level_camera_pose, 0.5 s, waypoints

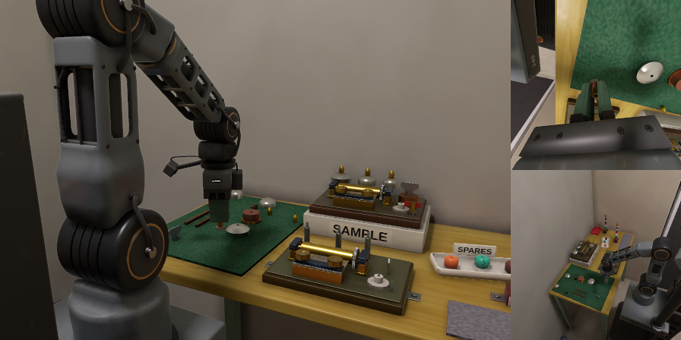R -75 302 798, 0 100 1, -1 -1 100, 10. Base. Camera 1261, 0 25 97, 100 1 0
R481576450500600501499499600010 B500500500

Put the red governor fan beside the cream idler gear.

R525571425500600500524500597007
